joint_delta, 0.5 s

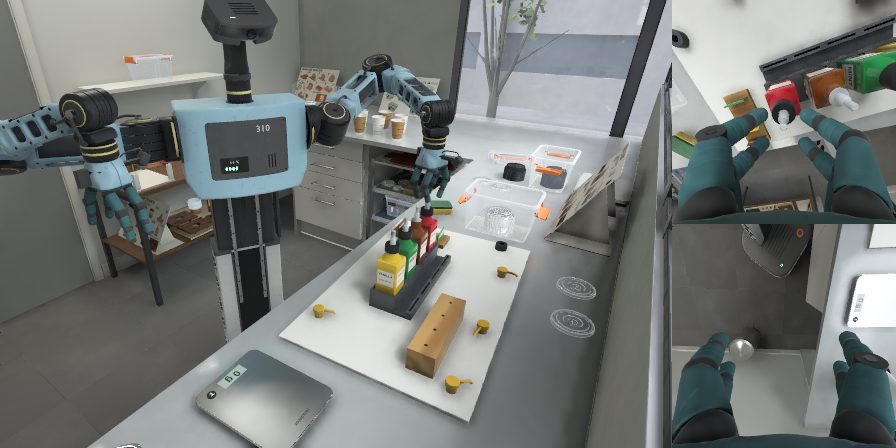R joints 99 92 -70 141 113 -108 18, 279 -300 303, 0 0 -100, 83 56 0, 112, tips 19 -66 131, 19 66 131, -19 66 131, -19 -66 131. L joints 56 134 -62 133 -72 76 -71, 234 465 228, 0 0 -100, 29 -96 0, 32, tips 18 24 131, 19 -24 131, -19 -24 131, -19 25 131. Torso joints 819. Base. Camera 1114 -191 667, -82 35 -45, 39 92 0

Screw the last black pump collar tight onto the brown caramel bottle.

R501499501499501500500500i500500500m500500500r500500500 L416504545372565498938510t500505500i500496500m500495500r500504500 B500500500
